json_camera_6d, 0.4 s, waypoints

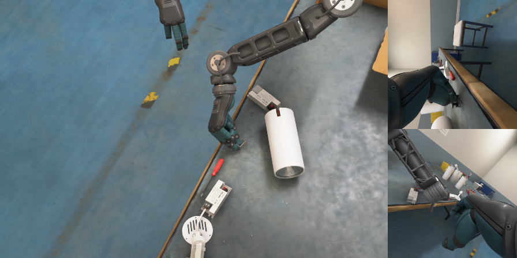R -40 -257 1512, 11 63 77, 20 74 -64, 59, tips 15 10 124, 24 83 125, 7 84 125, -10 40 66. L 117 40 1498, 59 76 26, 65 -64 39, 0, tips 15 -42 125, 16 -54 125, 7 -45 63, -10 -43 56. Base. Camera 1352, -8 -49 -87
{"right": {"position": [-0.040, -0.257, 1.512], "rotation": [0.974, -0.222, 0.039, 0.195, 0.743, -0.640], "gripper": 0.059, "thumb": [0.015, 0.010, 0.124], "index": [0.024, 0.083, 0.125], "middle": [0.007, 0.084, 0.125], "ring": [-0.010, 0.040, 0.066]}, "left": {"position": [0.117, 0.040, 1.498], "rotation": [-0.469, 0.064, 0.881, 0.654, -0.645, 0.395], "gripper": 0.000, "thumb": [0.015, -0.042, 0.125], "index": [0.016, -0.054, 0.125], "middle": [0.007, -0.045, 0.063], "ring": [-0.010, -0.043, 0.056]}, "base": [0.000, 0.000, 0.000]}

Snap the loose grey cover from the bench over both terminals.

{"right": {"position": [-0.040, -0.257, 1.511], "rotation": [0.974, -0.222, 0.039, 0.195, 0.743, -0.641], "gripper": 0.059, "thumb": [0.015, 0.009, 0.124], "index": [0.024, 0.084, 0.125], "middle": [0.007, 0.084, 0.125], "ring": [-0.010, 0.040, 0.066]}, "left": {"position": [0.117, 0.042, 1.501], "rotation": [-0.469, 0.064, 0.881, 0.655, -0.645, 0.395], "gripper": 0.000, "thumb": [0.017, -0.051, 0.122], "index": [0.017, -0.046, 0.122], "middle": [0.007, -0.045, 0.062], "ring": [-0.010, -0.042, 0.056]}, "base": [0.000, 0.000, 0.000]}
